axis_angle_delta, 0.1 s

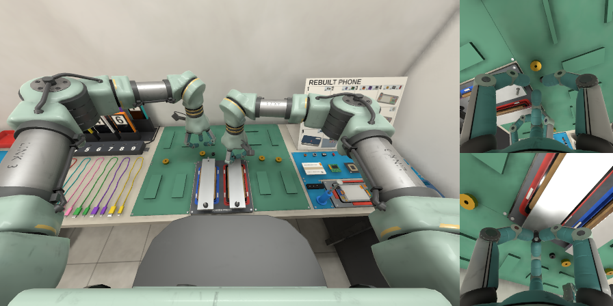R 506 -16 41, 0 0 -100, -7 100 0, 11, tips 0 -14 132, 12 7 132, -12 6 132. L 558 118 70, 0 -1 -100, 98 18 0, 23, tips 0 19 132, 17 -10 132, -16 -9 132. Base. Head 0 48. Camera 106 0 521, 67 0 -75, 0 -100 0

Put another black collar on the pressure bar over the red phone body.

right position: 0.0 0.0 -0.9; gripper: 0.0; thumb: 0.0 0.3 -0.2; index: -0.5 -0.2 -0.2; middle: 0.5 -0.1 -0.3
left position: 0.0 0.0 0.0; gripper: 2.2; thumb: 0.0 0.0 0.0; index: 0.0 0.0 0.0; middle: 0.1 0.1 0.0
base: 0.0 0.0 0.0
